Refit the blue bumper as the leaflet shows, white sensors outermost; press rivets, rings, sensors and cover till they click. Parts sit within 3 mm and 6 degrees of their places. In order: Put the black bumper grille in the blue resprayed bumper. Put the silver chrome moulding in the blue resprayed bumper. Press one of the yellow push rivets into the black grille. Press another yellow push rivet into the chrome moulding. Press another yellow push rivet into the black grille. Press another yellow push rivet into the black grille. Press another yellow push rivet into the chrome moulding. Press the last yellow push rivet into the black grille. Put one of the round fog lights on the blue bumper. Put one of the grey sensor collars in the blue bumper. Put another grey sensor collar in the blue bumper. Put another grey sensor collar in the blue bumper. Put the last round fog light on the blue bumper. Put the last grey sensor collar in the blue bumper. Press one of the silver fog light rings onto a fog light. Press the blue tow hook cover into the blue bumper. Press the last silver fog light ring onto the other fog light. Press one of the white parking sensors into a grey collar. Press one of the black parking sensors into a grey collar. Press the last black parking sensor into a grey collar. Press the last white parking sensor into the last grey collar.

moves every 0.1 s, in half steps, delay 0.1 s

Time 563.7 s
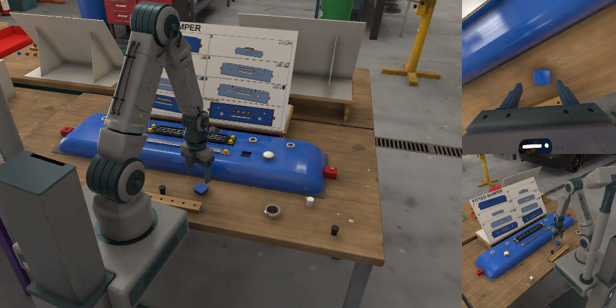C535 R474706516500600501580501440069e456565489

R500510500
hold
hold
hold
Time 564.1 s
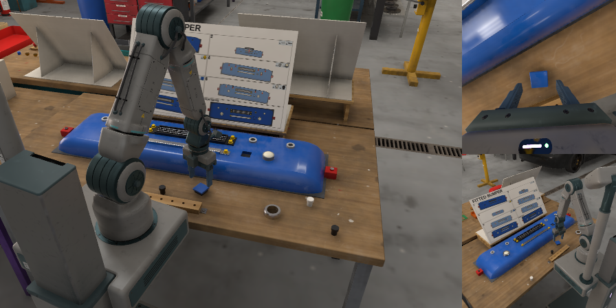C535 R475708516500600501580501440069e458567491

hold
R500508500500500500488
R500518500
R500532500
R501540498498498499500
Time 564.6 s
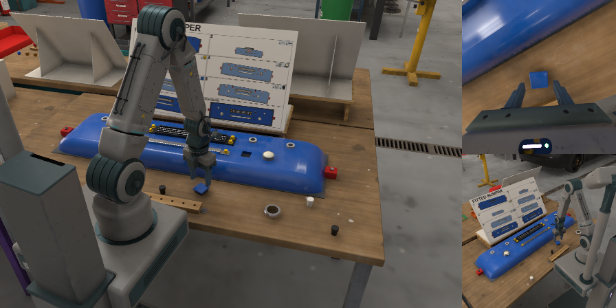C535 R475709516500600501580501440057e459568492

R501534498
R500522500500500500500
hold
R500502500
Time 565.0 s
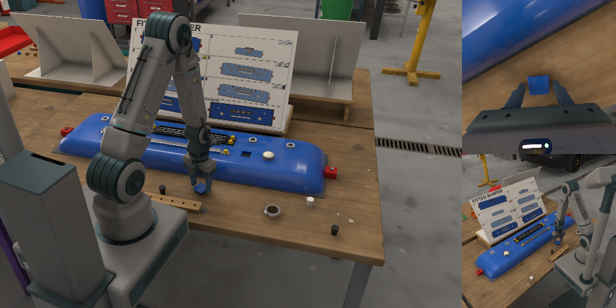C535 R475716516500600500580500440057e462573497

hold
hold
R500500500500500500460
R500500500500500500460
R500500500500500500460
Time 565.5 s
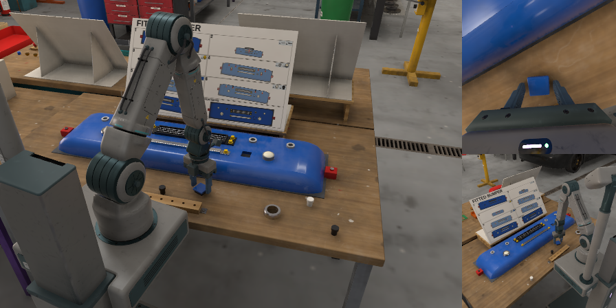C535 R475716516500600500580500440056e462573497

R500500500500500500490
R500500500500500500490
R500500500500500500490
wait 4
R501490498
R502476501500498500500
R507454504500494500500
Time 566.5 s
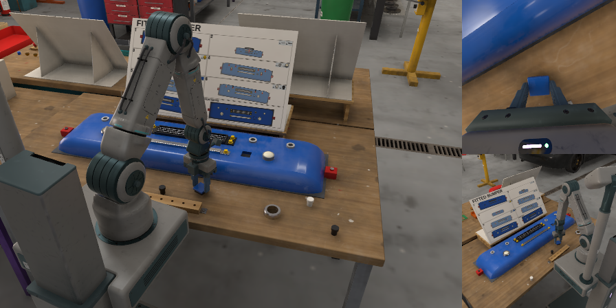C535 R475715515500600500580500440043e462572497

R515436511501488498500
R532428525500484496500
R546428540500482496500
R563440552499482497500
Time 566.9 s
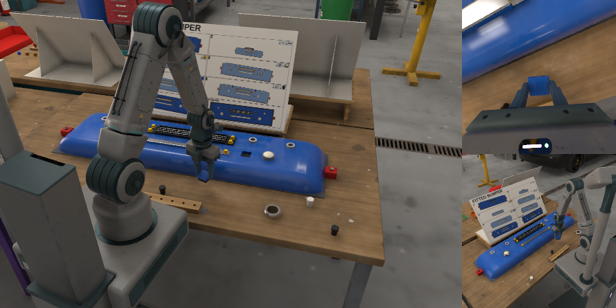C535 R480702519502600501585499448043e457565489

R573454557502482497500
R579470563502482497500
R579482568502482497500
R580490566502482497500
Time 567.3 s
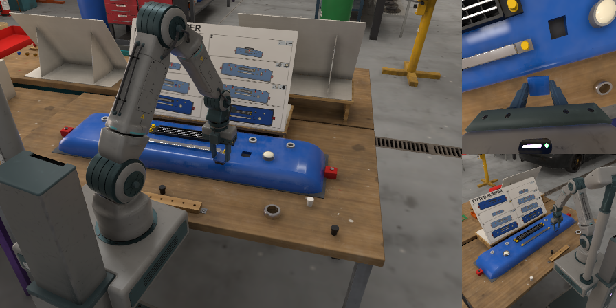C535 R495693531504600502591497459043e460565486

R576496564502484497500
R569502557502486497500
R559508550502486497500
R547512535502488497500
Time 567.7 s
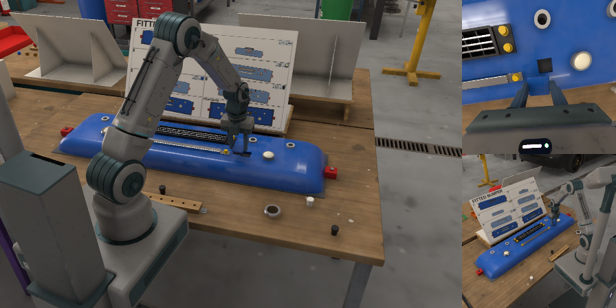C535 R509692543505600503595496469043e468572492

R532516525502492497500
R515516513
R506512506
R502508501
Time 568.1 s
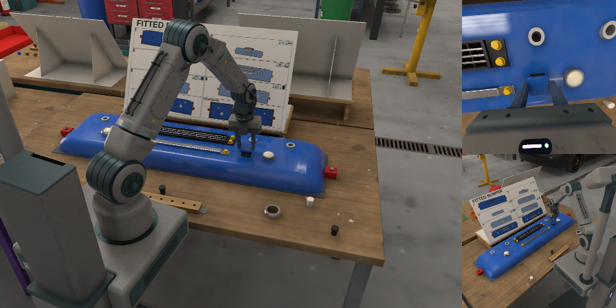C535 R516696549507600504597494475043e473577495

hold
hold
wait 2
R498502499
R499506502
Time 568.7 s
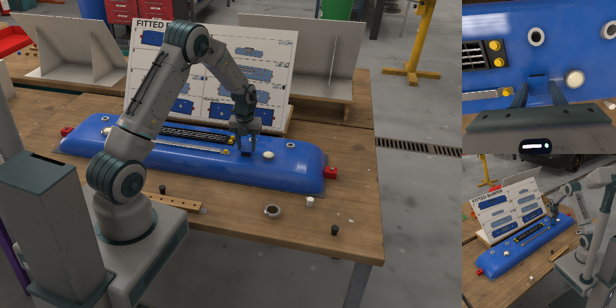C535 R516696549507600504596494474043e473578496

R499510502
R499510502
R498510499
R497506498
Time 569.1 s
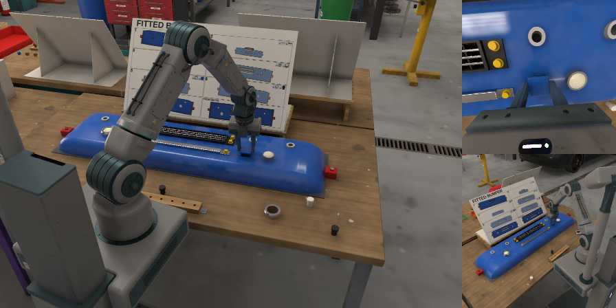C535 R516698549507600504596494474043e473579497

R495504497498500503500
R497506498495500509500
R500508500495500513500
R500512500496500511500
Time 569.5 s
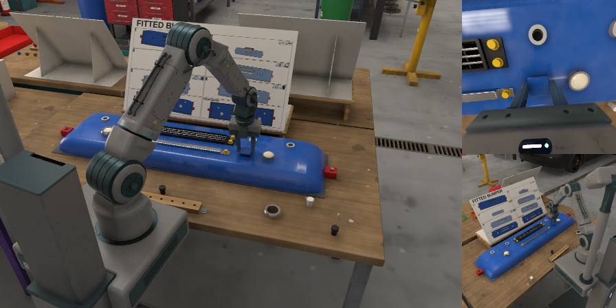C535 R516699549505600503597496475043e474580497

R500512500496500507500
R500512500
R500512500
R500514500
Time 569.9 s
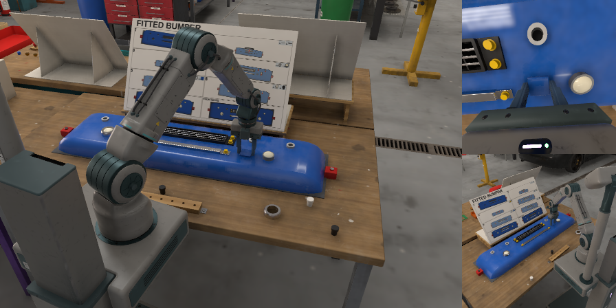C535 R516702549499600500597501475043e478583498

R500518500
R500522500
R500528500
R500500500
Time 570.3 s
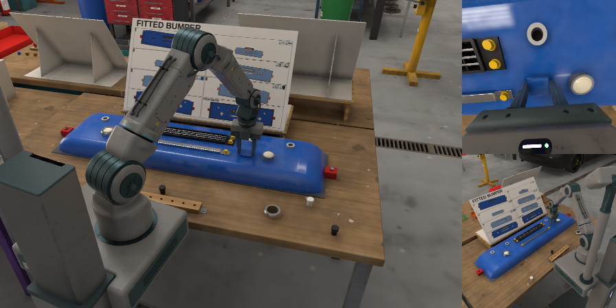C535 R516702549500600500597501475043e478583498

hold
hold
hold
hold
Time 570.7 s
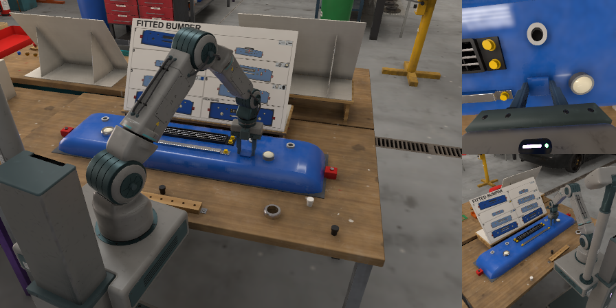C535 R516702549500600500597501475043e478583498

hold
R500498500
hold
hold
R500496500499500502529
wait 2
R498500499
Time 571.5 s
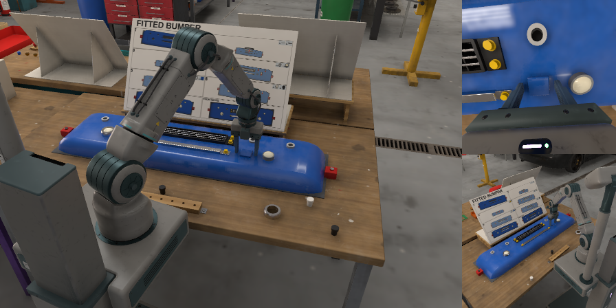C535 R516701549499600500597501475063e477583498

R498496499500500500500
R498484499
R503468490
R509456475
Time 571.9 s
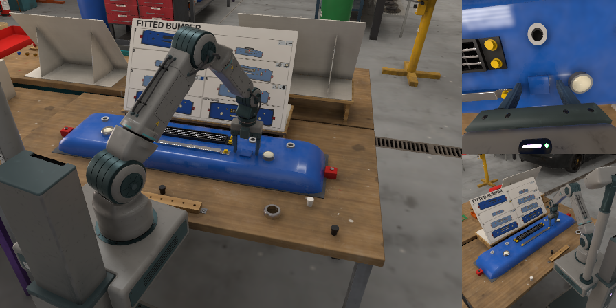C535 R516700549499600500597501475072e477582498

R517458450
R525472422
R533492401
R536510392
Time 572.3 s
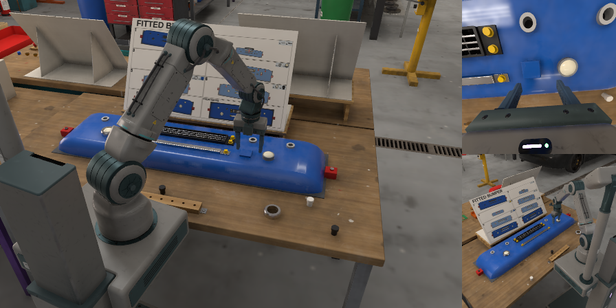C535 R519692539499600500597501475072e476575490

R536520392
R535526393
R537530394
R536534396
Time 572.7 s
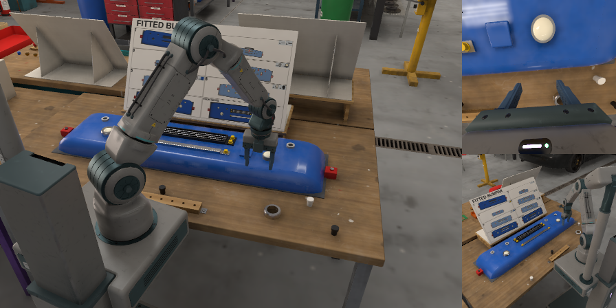C535 R527696517499600500597501475072e481572479

R533536401
R528534410
R523530426
R519524442
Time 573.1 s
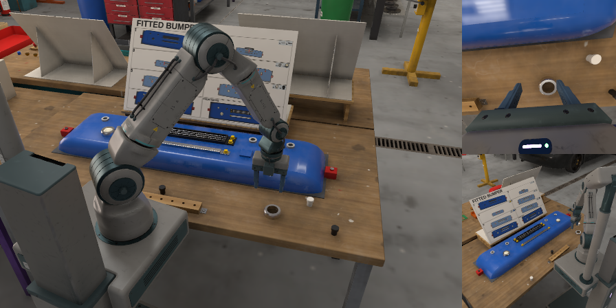C535 R533703496499600500597501475072e489574470

R514520462
R505518482
R500514496
hold
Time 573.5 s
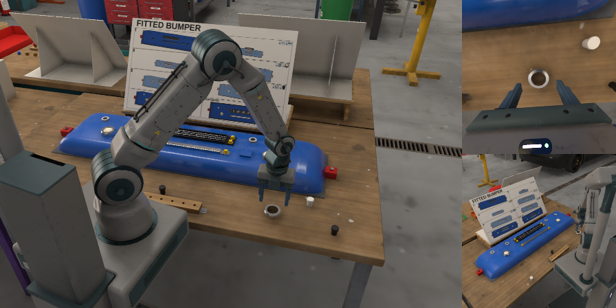C535 R536707487499600500597501475072e493576466

R500502500
hold
hold
hold
R499508502
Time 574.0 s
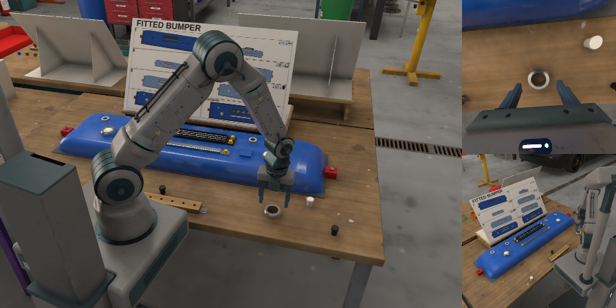C535 R536709487499600500597501475072e493576467

R499520502501500498500
R499536502
R498546499
R500540500
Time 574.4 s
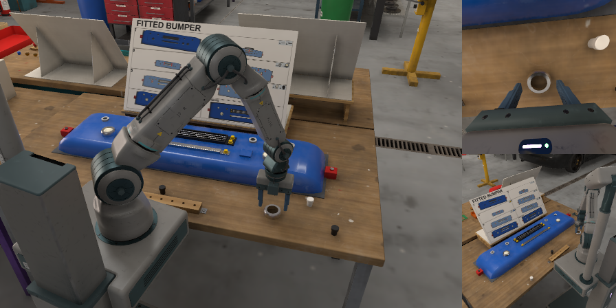C535 R536714488500600501597500475072e495579468

R500526500
R500512500
hold
hold
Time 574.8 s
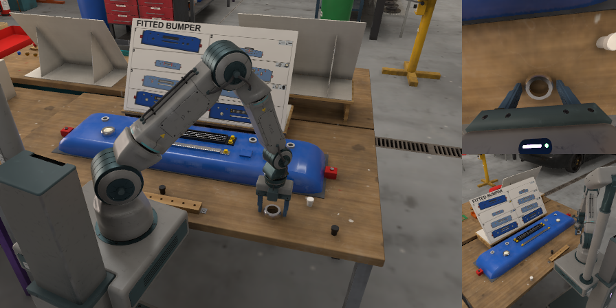C535 R536719488500600501597500475072e499583469

hold
R500498500500500500460
R500498500500500500460
R500500500500500500460
R500500500500500500490
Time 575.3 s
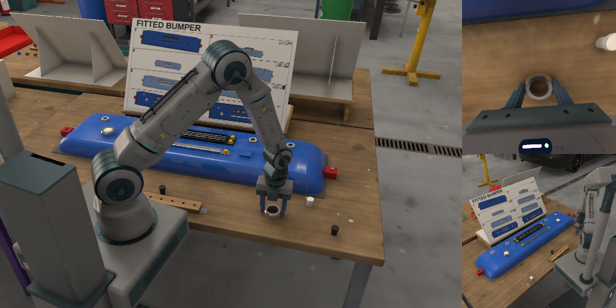C535 R536719488500600501597500475056e499583469

R500500500500500500490
R500500500500500500490
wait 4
R499488502
R500474504
R499452513
R499438527499500497500
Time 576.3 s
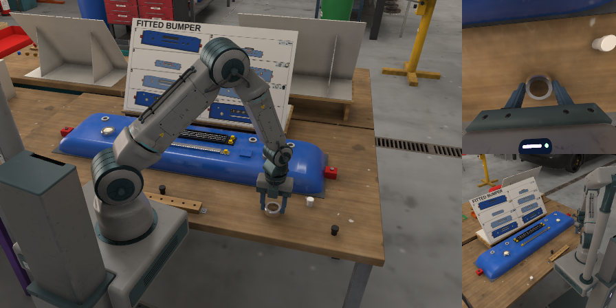C535 R536715488500600501597500475056e497581469

R500430553
R500434573499500497500
R501442588
R500452597499500497500
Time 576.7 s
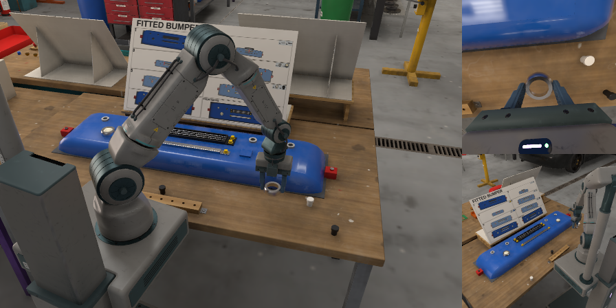C535 R536701500502600500597498475056e489574472

R500462601
R499470603499500497500
R499476603499500497500
R500482601
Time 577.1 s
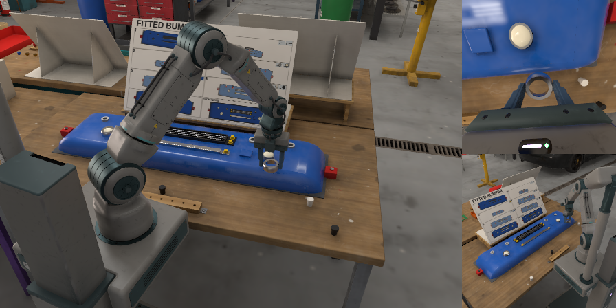C535 R536693521504600499597496475056e484575481

R500490594499500497500
R500498581
R500508562
R500516541501500498500
